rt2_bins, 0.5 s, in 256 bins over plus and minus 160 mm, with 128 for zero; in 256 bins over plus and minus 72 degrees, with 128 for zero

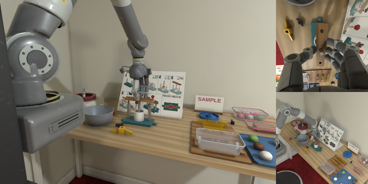R 561 -130 149, 9 -1 -100, 100 0 9, 26, tips 0 -29 176, 30 21 178, 0 21 178, -30 21 178. Base. Camera -242 -390 355, 93 31 -21, 32 -95 1

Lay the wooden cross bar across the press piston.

0 127 128 117 128 128 128 236 128 128 128 128 128 128 128 128 128 128 128 128 128 128 128
